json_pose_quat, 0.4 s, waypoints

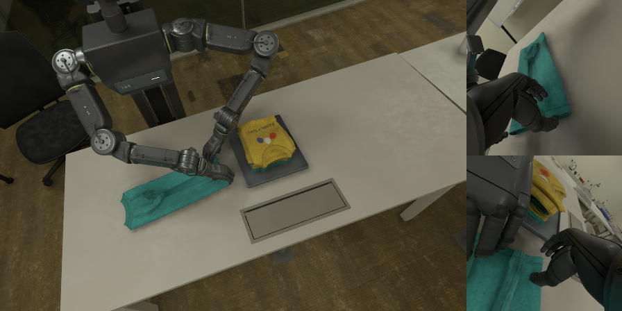R 499 181 46, 0 1 -100, 19 98 1, 41, tips 13 12 105, 18 66 105, 4 66 105, -10 66 102, -23 68 92. L 379 177 46, 0 -1 -100, -35 94 -1, 41, tips 13 -12 104, 18 -66 105, 3 -66 105, -11 -66 102, -23 -68 92. Base. Camera 1035 147 997, -54 10 -83, 31 94 -10
{"right": {"position": [0.499, 0.181, 0.046], "rotation": [0.000, -0.096, -0.995, -0.004], "gripper": 0.041, "thumb": [0.013, 0.012, 0.105], "index": [0.018, 0.066, 0.105], "middle": [0.004, 0.066, 0.105], "ring": [-0.010, 0.066, 0.102], "little": [-0.023, 0.068, 0.092]}, "left": {"position": [0.379, 0.177, 0.046], "rotation": [0.000, -0.180, 0.984, -0.005], "gripper": 0.041, "thumb": [0.013, -0.012, 0.104], "index": [0.018, -0.066, 0.105], "middle": [0.003, -0.066, 0.105], "ring": [-0.011, -0.066, 0.102], "little": [-0.023, -0.068, 0.092]}, "base": [0.000, 0.000, 0.000]}

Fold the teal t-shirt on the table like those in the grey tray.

{"right": {"position": [0.497, 0.190, 0.025], "rotation": [0.002, -0.088, -0.996, 0.000], "thumb": [0.013, 0.012, 0.104]}, "left": {"position": [0.378, 0.177, 0.025], "rotation": [0.001, -0.170, 0.985, 0.000], "index": [0.018, -0.066, 0.106]}}
